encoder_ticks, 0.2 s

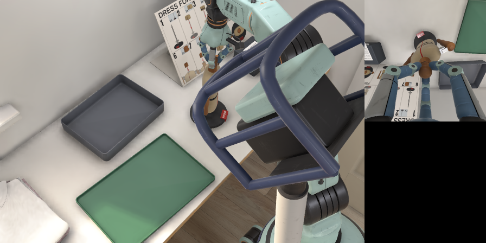R joints 24 15 84 4 72 -84, 457 -194 267, 0 0 -100, 50 86 0, 18, tips 0 -17 146, 15 8 146, -14 10 146. Torso joints 204. Base. Camera -140 618 1218, 41 -46 -78, -74 -68 1
2318,2221,3001,2096,2863,1087,18,0,-17,146,15,8,146,-14,10,146,204,0,0,2048

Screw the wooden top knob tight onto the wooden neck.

2317,2221,3001,2095,2863,1389,4,0,1,136,-10,-6,129,10,-6,130,204,0,0,2048
